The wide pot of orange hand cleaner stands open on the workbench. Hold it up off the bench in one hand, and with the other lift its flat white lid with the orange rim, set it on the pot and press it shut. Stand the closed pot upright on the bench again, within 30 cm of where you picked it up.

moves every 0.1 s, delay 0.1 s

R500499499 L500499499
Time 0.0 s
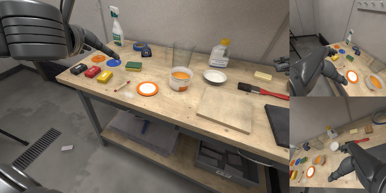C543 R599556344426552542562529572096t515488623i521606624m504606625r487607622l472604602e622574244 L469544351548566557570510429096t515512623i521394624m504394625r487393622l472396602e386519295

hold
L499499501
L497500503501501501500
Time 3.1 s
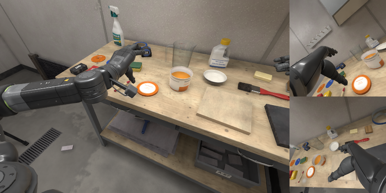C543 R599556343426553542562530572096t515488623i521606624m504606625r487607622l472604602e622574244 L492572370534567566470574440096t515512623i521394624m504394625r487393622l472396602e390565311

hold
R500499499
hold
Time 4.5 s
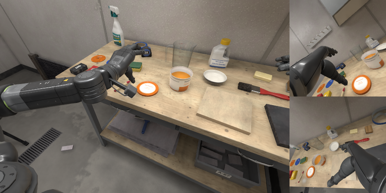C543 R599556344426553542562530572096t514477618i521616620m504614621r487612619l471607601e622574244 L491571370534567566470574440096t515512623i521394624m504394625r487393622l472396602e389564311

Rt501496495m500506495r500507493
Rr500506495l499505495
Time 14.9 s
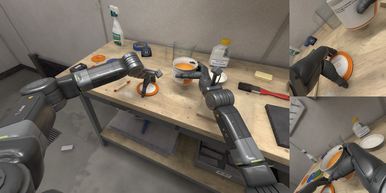C543 R545590391428518568567490574096t513489623i520607623m503603625r487601622l472598606e574607265 L503618392502600502455503411096t515518621i521390623m504389623r487392621l473401605e422573331

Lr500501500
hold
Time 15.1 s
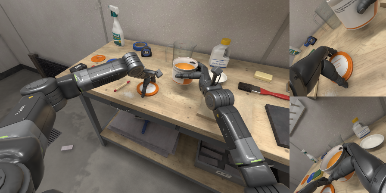C543 R545590391428518568567490574096t513489623i520607623m503603625r487601622l472598606e574607266 L503618392502600502455503411096t515518621i521391623m504389623r487393622l473402605e422573331

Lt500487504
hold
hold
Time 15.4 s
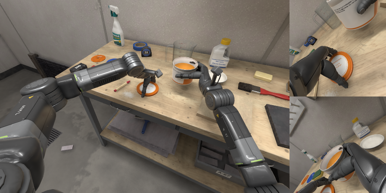C543 R545590391428518568567490574096t513489623i520607623m503603625r487601622l472598606e574607266 L503618392502600502455502411096t515518621i521391623m504389623r487393621l473402605e422573331

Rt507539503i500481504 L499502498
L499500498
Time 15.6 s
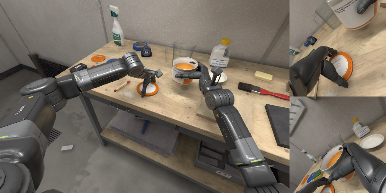C543 R545590391428518568567490574096t513489623i520607623m503603625r487601622l472598606e574607266 L503618392502600502455503411096t515518621i521391623m504389623r487393621l473402605e422573331

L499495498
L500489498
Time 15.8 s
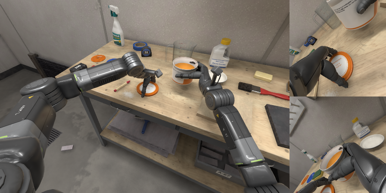C543 R545590391428518568567490574096t514489623i520607623m503603625r487601622l472598606e574607265 L503617392501600502455502411096t515518621i521391623m504390624r487393621l473402605e422573331

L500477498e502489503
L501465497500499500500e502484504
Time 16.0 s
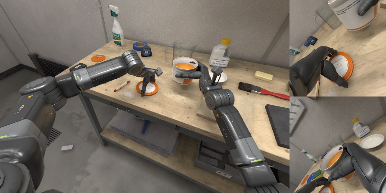C543 R545590391428518568567490574096t514489623i520607622m503603625r487601622l472598606e574607265 L503615392501600501455501411096t515518621i521392623m504390624r487393621l473402605e422572331

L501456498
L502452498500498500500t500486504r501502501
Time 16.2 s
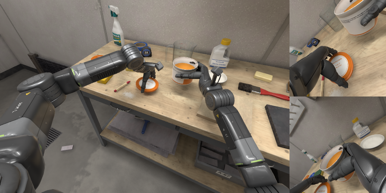C543 R545590391428517568567490574096t515489623i520607622m503603625r487601622l472598605e574607265 L503608392501600501456502410096t515518621i521392623m504390624r487393621l473402605e422569331

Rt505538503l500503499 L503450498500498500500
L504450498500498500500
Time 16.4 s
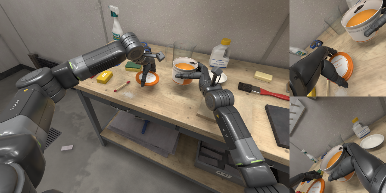C543 R545590391428518568567490574096t515489623i520607622m503603625r487601622l472598605e574607265 L503598392501600501457502410096t515518621i521392623m504390624r488393622l473402605e423566333

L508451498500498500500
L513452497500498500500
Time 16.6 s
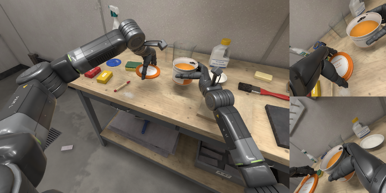C543 R545590391428518568567490574096t514489623i520607623m503603625r487601622l472601604e574607265 L504588392501600501458502409096t515518621i521392623m504390624r488393622l473402605e425562334

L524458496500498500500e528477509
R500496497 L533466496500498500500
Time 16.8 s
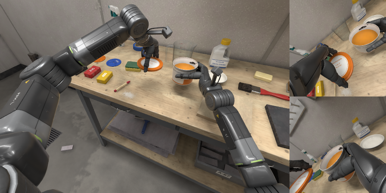C543 R545590391428518568567490574096t514489623i520607623m503603625r487601622l472601604e574607265 L507578392501600501460502409096t515518621i521392623m504390624r488393622l473402605e428558335

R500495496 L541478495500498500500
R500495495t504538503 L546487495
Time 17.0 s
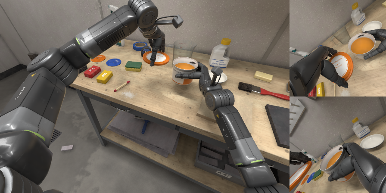C543 R545590390428517568567490574096t514489623i520607623m503603625r487601622l472601604e574607265 L515572391501600501461501408096t515518621i521392623m504390624r488393622l473402605e435553337

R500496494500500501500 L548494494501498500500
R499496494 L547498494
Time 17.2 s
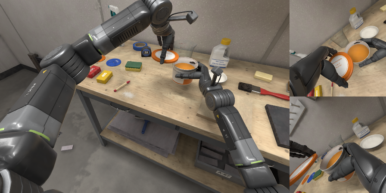C543 R545590390428517568567490574096t513489623i520607623m503603625r487601622l472601604e574607265 L524570390501600500462501408096t515518621i521392623m504390624r488393622l473401605e444551338

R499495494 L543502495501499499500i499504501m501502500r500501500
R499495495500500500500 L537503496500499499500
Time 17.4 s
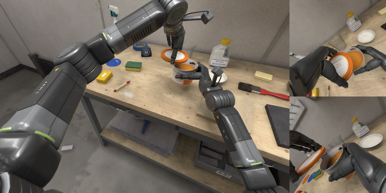C543 R544590389428517568567491574096t513489623i520606623m503603625r487601622l472601604e573608264 L534571389501600501463501407096t515518621i521392623m504390624r488393622l473401605e453550338

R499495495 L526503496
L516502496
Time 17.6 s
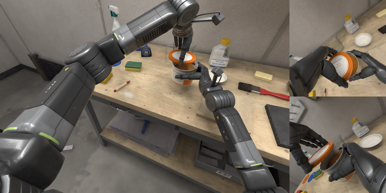C543 R544589388428517568567491573096t513489623i520606623m503603625r487601622l472601604e573608264 L541572389502600500464501407096t515518621i521392623m504390624r488393621l473401605e460550338

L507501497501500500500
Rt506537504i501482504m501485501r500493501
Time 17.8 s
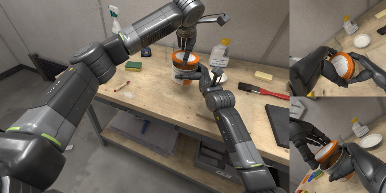C543 R544589388428517568567491574096t513489623i520606623m503603625r487601622l472601604e573609263 L544572389502600501464501407096t515518621i521392623m504390623r488393621l473401605e464550337

hold
hold
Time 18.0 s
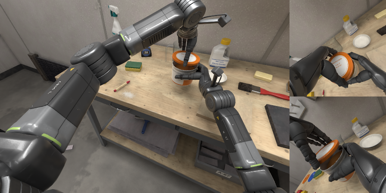C543 R544589388428517568567491574096t513489623i520606623m503603626r486601622l472601604e573609263 L544572389502600501464502407096t515518621i521392623m504390623r488393621l473401605e464550337

L500498498t501486504
hold
R500496497 L500497497
hold
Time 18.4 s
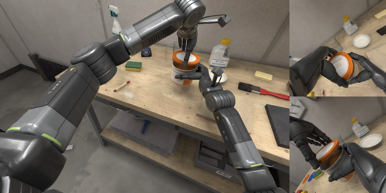C543 R544589388428517568567491574096t513489623i520606623m502603626r486600622l472601604e573609263 L544572389502600501464502407096t516518621i521392623m504390623r488393621l473401605e464550337

hold
hold
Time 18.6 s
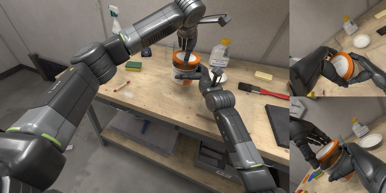C543 R544589388428517568567491574096t513489623i520606623m502603626r486600622l472601604e573609263 L544572388502600501464502407096t516518621i521392623m504390623r488393621l473401605e464550337

L500502498502500495500
L498507497503500490500e480512503
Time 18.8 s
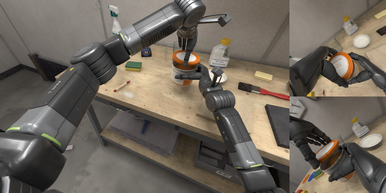C543 R544589388428517568567491574096t513489623i520606623m502603626r486600622l472601604e573609263 L544572388502600501464502407096t516518621i521392623m504390623r488393621l473401605e464550337

L497510496503500491500
L498509496503500496500
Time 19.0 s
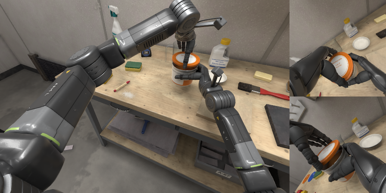C543 R544589388428517568567491574096t513489623i520606623m502603626r486600622l472601604e573609263 L544575388510599504464507407096t516518621i521392623m504390623r488393621l473401605e460553338

L500508496
L501506497
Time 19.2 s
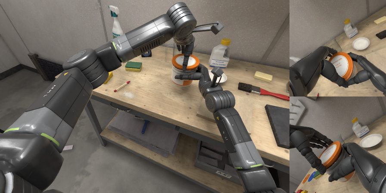C543 R544589388428518568567491574096t513489623i520606623m502603626r486600622l472601604e573609263 L544577388512599506464510407096t516518621i521392623m504390623r488393621l473400605e457555338

L502503499
L502501501
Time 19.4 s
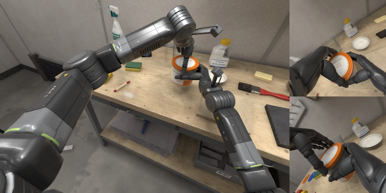C543 R544589388428517568567491574096t513489623i520606623m502603626r486600622l472601604e573609263 L544578388512599506464510407096t516518621i521392623m504390623r488393621l473400605e457556338

Rt507537504i500483504r501494501 L501501501498500500500
L500502500496500501500
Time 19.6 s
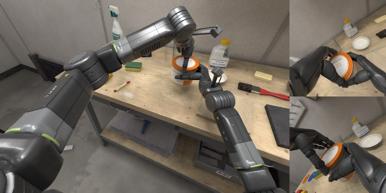C543 R544589388428518568567491574096t513489623i520606623m502603626r486600622l472601604e573609263 L544579389512599506464510407096t516518621i521392623m504390623r488393621l473400605e457556338

L500502499496500502500
L501502498497500502500
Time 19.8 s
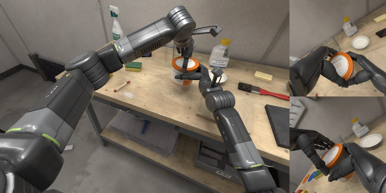C543 R544589388428518568567491574096t514489623i519607623m502603626r486600622l472601604e573609263 L544580389511599502464506407096t516518621i521392623m504390623r488393621l473400605e458556338

L501501498498500501500
Rt505536504
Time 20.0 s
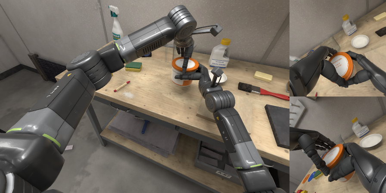C543 R544590388428518568567491574096t514489623i519607623m502602626r486600622l472601604e573609263 L544580389510600500464503407096t516518621i521392623m504390623r488393621l473400605e459556338

hold
Lt499486504i499503501r500502501
hold
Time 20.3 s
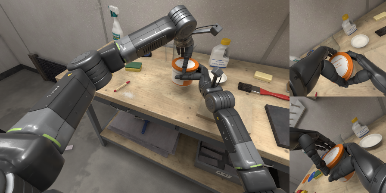C543 R544589388428517568567491574096t513489623i519607623m502603626r486600622l472601604e573609263 L544580389510600499464503407096t516518621i521392623m504390623r488393621l473400605e460556338

L501500498t499481505i500505502m500504501r500503501
L502503497t499476506i500508503m500505501
L503506497t500475506
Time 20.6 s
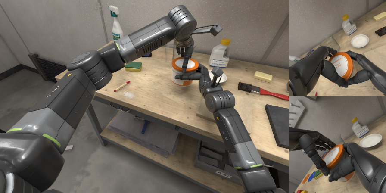C543 R544589388428518568567491574096t513489623i519607623m502603626r486600622l472601604e573609263 L544580389510600499464503407096t515518621i521391623m504390623r487393622l473400605e460556338

L503509497t500476506i499509503r500504501
R499493498500499500500m503485501r501492502 L504512496
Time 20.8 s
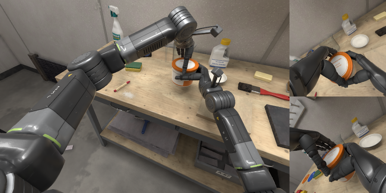C543 R544590388428518568567491573096t512489623i519607623m502603626r486601622l472601604e573609263 L545581389510600499464503407096t515517621i521391623m504390623r487393622l473400605e460556338

R499492498t505544503i501480505m502488501r502496501 L504514496
L504515496
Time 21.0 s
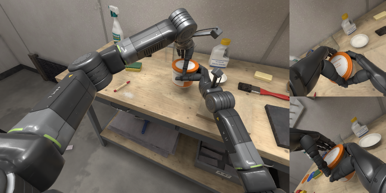C543 R544591388428518567567492574096t509489623i519607623m502603626r486601622l472601604e573609263 L545582388510599500464503407096t514517621i520391623m504390623r487393622l473400605e460557338

L504514496
L504512495
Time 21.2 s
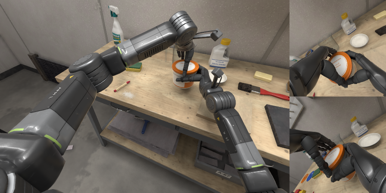C543 R545592388429519567567493574096t504491622i518608622m501604625r486603622l472601604e574609263 L545584388510599500465504407096t514517621i520390623m503389623r486393622l473400605e460558338

L503511495
Rt512542504
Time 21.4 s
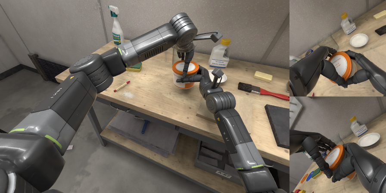C543 R545592388429519567567493573096t502491622i518608622m500605625r486604621l472601604e574609263 L546585388510599500465504407096t513517621i520390623m503389623r486393622l473400605e460558338

Lt502477506i501513505m501507502r501503501
hold
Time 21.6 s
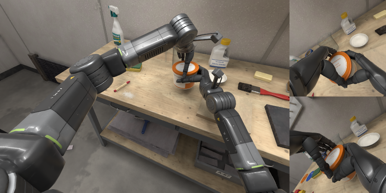C543 R545592388429519567568493573096t501491622i518608622m500605625r486604621l472601604e574609263 L546585388510599500465504406096t513517621i520390622m503389623r486393622l473400605e460559338

hold
L501505496t502479506i500511504m501506501
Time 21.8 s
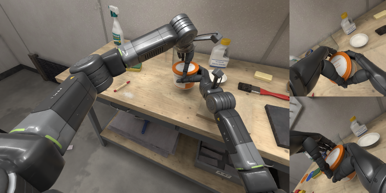C543 R545592388429519567568493573096t501491622i518608622m500605625r486604621l472601604e573609263 L546585388510599501465504406096t513518621i520391623m503390624r486393622l473400605e460559338

L500501496
L499497497t503480506i500509503m501505501r501502500
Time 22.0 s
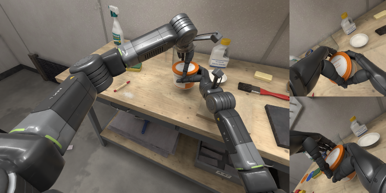C543 R545592388429519567568493573096t501491622i518608622m501605625r486604621l472601604e573609263 L546585388510599500465504406096t513518621i520391623m503390624r486393622l473400605e460559338

R496488498502499500500 L498494497t502481506m501504501
L498493498
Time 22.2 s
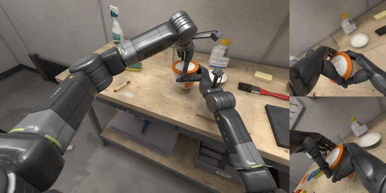C543 R545591388428518567567493574096t502491622i518608622m501605625r486604621l472601604e573609263 L545583388510599500465504407096t514518621i520391623m503390624r486393622l473400605e460558338

L498492498t501482505i500508503
L499493498
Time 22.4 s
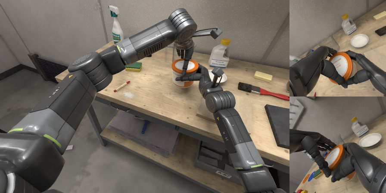C543 R544590388428517567567492574096t505490622i519608622m501605625r487604621l472601604e573609263 L545582389510599500464503407096t514518621i521392623m503390624r486393621l473400605e460557338

R500495498 L500494498r501502501
Rt506542503r501494501
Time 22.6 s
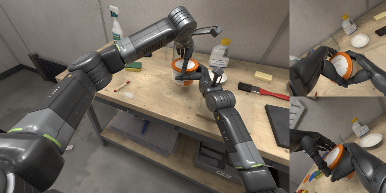C543 R544589388428517567567492574096t506490623i519608622m502604625r487603622l472601604e573609263 L544581389510600500464503407096t514517621i521391623m503390624r487393621l473400605e460557338

hold
Rt504542503 Lt499483505
hold
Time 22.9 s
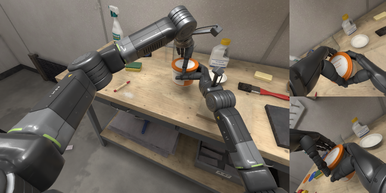C543 R544589388428517567567492574096t507490623i519608622m502604625r487603622l472601604e573609263 L544581389510600499464503407096t515517621i521391623m503390624r487393622l473400605e460556338

hold
Lt499492502i500504501m501502500r500501500l500499500
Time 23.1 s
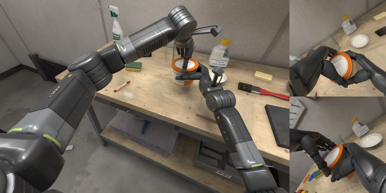C543 R544589388428517567567492574096t505490623i520608622m502605625r487603621l472601604e573609263 L544581389510600500464503407096t514517621i521391623m503390624r487393622l473400605e460556338

L501499498t500501500i500499500m500499500r500499500
Rt505542503i501479505m502487501 L501500498m500499499r500499499
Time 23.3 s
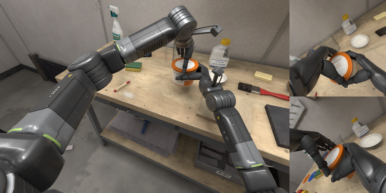C543 R544589388428517567567492574096t505491622i520608623m502605625r487603621l472601604e573609263 L544581389510600499464503407096t514517621i521391623m503390624r487393622l473400604e460556338

Lt500501499i500497499m500498499r500498499l500499499
Lt500501499i500495498m500497498r500497498l500498499
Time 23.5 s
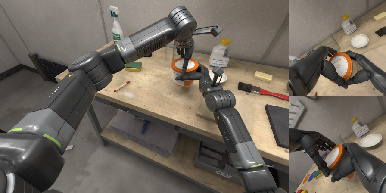C543 R544589388428518567567492574096t504491622i520608623m502605625r487604621l472601604e573609263 L545581389510599500464503407096t514519620i520391623m503389623r487392622l473399604e460557338

L500497498t500502498m500497498r500496498
L499492498t500506496i500491494m500492495r500491495l500491494
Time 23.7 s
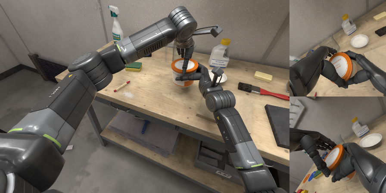C543 R544589388428518567567492574096t503491622i521608623m502605625r487604621l472601604e573609263 L545581389510600500464503407096t514519620i521389622m503388622r487391621l473399604e460557338

R500496498 L497486498t500510494i500489492m501489492r501490493l500487490
R497497497 L492478499t500510494i500489492m501490492r501488491l499484487e497486501
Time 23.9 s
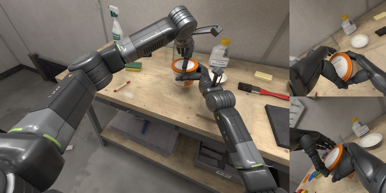C543 R544589388428518567567492574096t503491622i521608623m502605625r487604621l472601604e573609263 L545580389510600499464503407096t514521618i521386621m503385621r487387619l473396602e460556338

R492498496501499501500 L485472500501500500500t498506496i501491493m501495496
R484502495501497502500t509542504m502486501 L477473499507502497500t501502497i501494494
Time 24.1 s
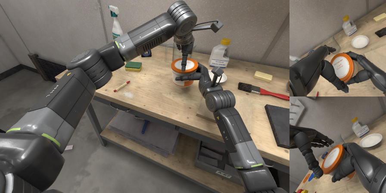C543 R543589388428518567567492574096t502491622i521608623m502605625r487604621l472601604e573609263 L543576389510600500464503407096t514529614i520380618m504377615r487380613l473387596e459554338

R478505494501496503500e499500499 L473479499513504494500i501495495l499497497
R476511494500496503500e499501498 L469486499516505493500i500497496
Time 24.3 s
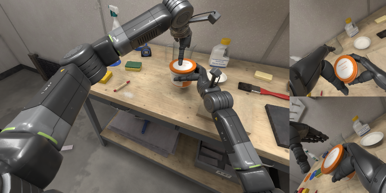C543 R542590387427517566566492575096t502491622i521608623m502605625r487604621l472601604e572609263 L540571389510599501464505407096t514531613i521378616m504375613r488376610l471381591e454551338

R479514494500496503500e499502498 L468490499516506493500i500501499
R484518495500497503500e499503498 L468493499516506493500t500500501i500502500
